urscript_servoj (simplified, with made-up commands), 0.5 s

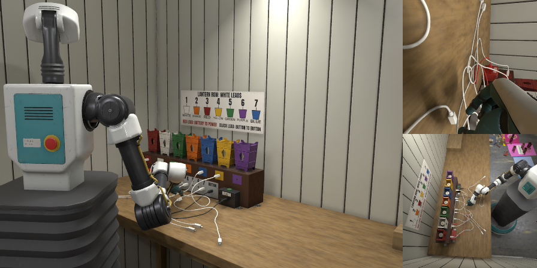R joints -5 19 114 29 -49 -71, 488 -299 42, 65 -37 -67, 50 87 0, 11, tips 15 29 125, 15 65 125, 7 43 74, -10 41 66, -22 39 59. Torso joints 415. Base. Camera -1031 -527 530, 99 8 -14, 8 -100 0
servoj([-0.0930, 0.3361, 1.9815, 0.4989, -0.8560, -1.2474])
rq_move(226)
set_thumb([0.015, 0.029, 0.125])
set_index([0.015, 0.065, 0.125])
set_middle([0.007, 0.043, 0.074])
set_ring([-0.010, 0.041, 0.066])
set_little([-0.022, 0.039, 0.059])
set_torso([0.415])
set_base([0.000, 0.000, 0.0000])

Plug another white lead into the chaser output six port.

servoj([-0.0612, 0.3080, 1.9098, 0.5072, -0.8374, -1.2955])
set_thumb([0.015, 0.028, 0.125])
set_middle([0.007, 0.044, 0.074])
set_ring([-0.010, 0.041, 0.065])
set_little([-0.021, 0.040, 0.059])
